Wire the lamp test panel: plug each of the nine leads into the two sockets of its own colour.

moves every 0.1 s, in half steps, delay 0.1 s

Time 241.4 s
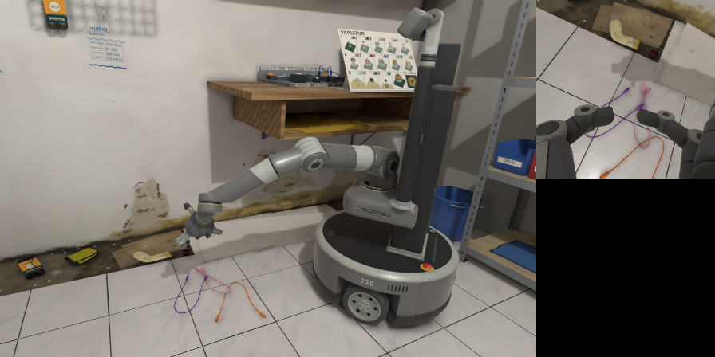C520 R422679558464582544568491573030t500472658i530625657m500526660r470624657e535577537

R497500537500506500500 B500500514
R497500537500506500500 B500500514
R497500537500506500500 B500500515
R497498542500506500500 B500500516
R498500544500506500500 B500500517
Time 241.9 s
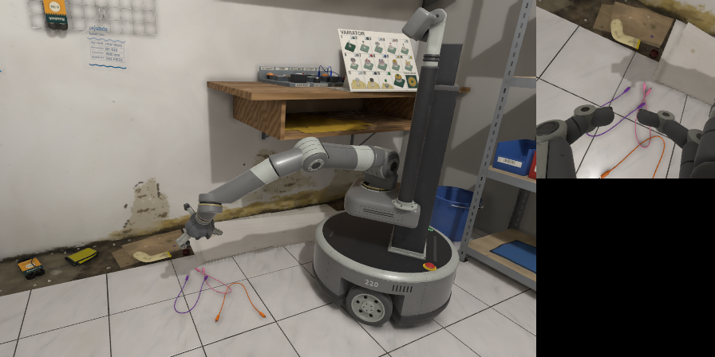C520 R422679557463582544568491573030t500472658i530625657m500526660r470624657e535577536

R496500546500506500500 B500500518
R494498547500506500500 B500500519
R496498551501506502500 B500500519
R496500551501506502500 B500500519
R495500555500508500500 B500500520
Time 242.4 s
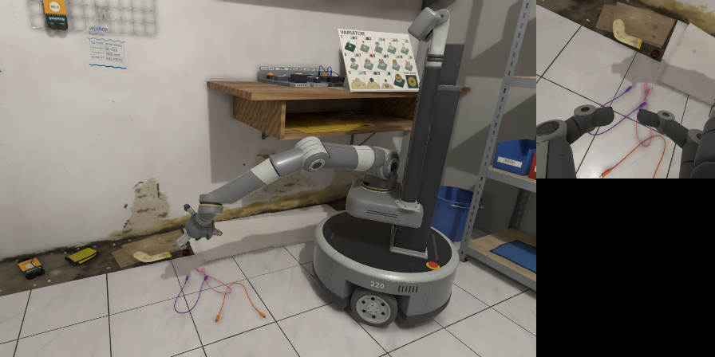C520 R422679556462582544567491574030t500472658i530625657m500526660r470624657e535576534

R496500557500508500500 B500500520
R495500555500508500500 B500500521
R494500558500508500500 B500500522
R494500558500508500500 B500500522
R494500562500508500500 B500500522
